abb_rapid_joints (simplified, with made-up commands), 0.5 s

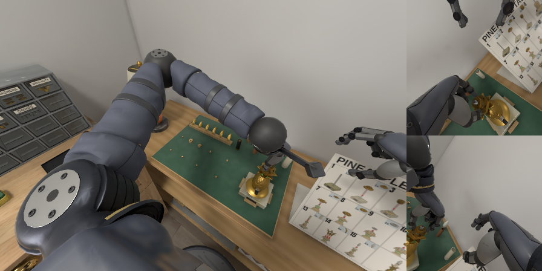R joints 64 57 -51 129 63 -49 27, 504 -95 327, 36 36 -86, 61 61 50, 59, tips 15 10 125, 24 83 125, 7 84 125, -10 40 66, -22 39 59. L joints 104 32 -104 127 58 -75 89, 459 45 208, 0 0 -100, -98 21 0, 17, tips 13 -25 124, 18 -70 125, 7 -44 70, -10 -42 62, -21 -41 56. Torso joints 658. Base. Camera 113 51 612, 55 44 -71, 63 -78 0
T_ROB_R: MoveAbsJ [64.4,57.4,-50.7,128.6,63.1,-49.3,27.1], v10, fine, tool0;
T_ROB_R: g_MoveTo 58.6;
T_ROB_R: Set_thumb [15.5,9.8,124.6];
T_ROB_R: Set_index [23.7,83.1,125.4];
T_ROB_R: Set_middle [6.6,83.5,125.5];
T_ROB_R: Set_ring [-10.0,40.0,66.0];
T_ROB_R: Set_little [-21.5,39.1,59.2];
T_ROB_L: MoveAbsJ [104.1,32.5,-103.7,126.8,57.9,-74.7,89.2], v10, fine, tool0;
T_ROB_L: g_MoveTo 17.4;
T_ROB_L: Set_thumb [12.6,-24.9,123.8];
T_ROB_L: Set_index [18.1,-70.3,125.4];
T_ROB_L: Set_middle [6.7,-44.3,70.1];
T_ROB_L: Set_ring [-10.0,-41.6,62.4];
T_ROB_L: Set_little [-21.3,-40.8,55.7];
Set_torso [658.0];
Set_base [0.0,0.0,0.0];

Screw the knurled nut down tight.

T_ROB_R: g_MoveTo 58.4;
T_ROB_R: Set_thumb [15.6,10.4,124.5];
T_ROB_R: Set_index [23.6,82.6,125.4];
T_ROB_R: Set_middle [6.6,83.0,125.5];
T_ROB_R: Set_ring [-10.0,40.0,65.9];
T_ROB_R: Set_little [-21.3,39.1,59.2];
T_ROB_L: g_MoveTo 0.0;
T_ROB_L: Set_thumb [13.9,-41.5,120.3];
T_ROB_L: Set_index [17.2,-53.2,121.9];
T_ROB_L: Set_middle [6.6,-44.3,70.2];
T_ROB_L: Set_ring [-10.0,-41.5,62.1];
T_ROB_L: Set_little [-21.4,-40.8,55.2];
